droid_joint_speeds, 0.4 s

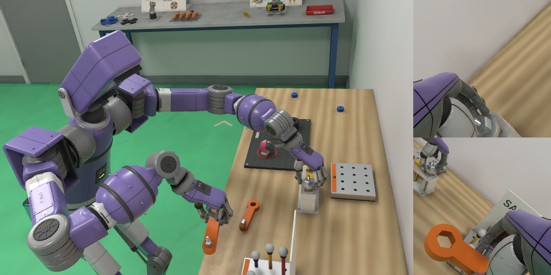R joints 117 42 -80 116 -117 76 -125, 518 -64 202, 1 0 -100, 93 36 0, 24, tips 16 26 124, 23 66 125, 7 65 125, -10 43 56. L joints 100 46 -69 76 57 -62 32, 672 272 110, 0 0 -100, -100 0 0, 37, tips 15 -19 125, 24 -72 125, 6 -71 126, -10 -40 66. Torso joints 408. Base. Camera 952 -697 970, -46 69 -55, 87 49 -12

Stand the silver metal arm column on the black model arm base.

[0.00, 0.00, 0.00, 0.00, 0.00, 0.00, 0.00, 0.90, 0.000, 0.000, 0.000, 0.000, 0.000, 0.000, 0.000, 0.000, 0.000, 0.000, 0.000, 0.000, 0.00, 0.00, 0.00, 0.00, 0.00, 0.00, 0.00, 0.79, 0.002, -0.054, -0.012, -0.006, 0.026, -0.005, 0.000, 0.024, -0.007, 0.000, 0.000, -0.012, 0.000, 0.000, 0.000, 0.000]
